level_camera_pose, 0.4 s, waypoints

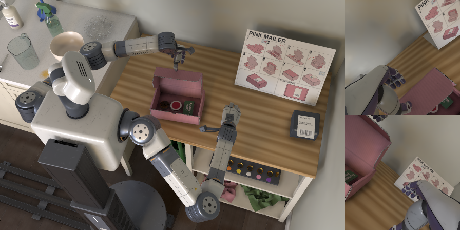R 152 1461 873, 8 93 36, 21 -37 90, 89, tips 15 -5 124, 22 99 125, 4 99 125, -13 100 122, -27 97 106. L -61 1320 1087, -7 98 -18, -35 -19 -92, 44, tips 15 -17 124, 21 -77 125, 4 -76 125, -13 -77 121, -28 -79 109. Base. Camera 2399, -6 85 52, 100 7 0
R538865468508593536521463590089t500500500i500500500m500500500r500500500l500500500 L485830522493598482465481408044t500500500i500500500m500500500r500500500l500500500 B500500500

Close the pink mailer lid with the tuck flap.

Rl500503498 L485835522493598482465480409044
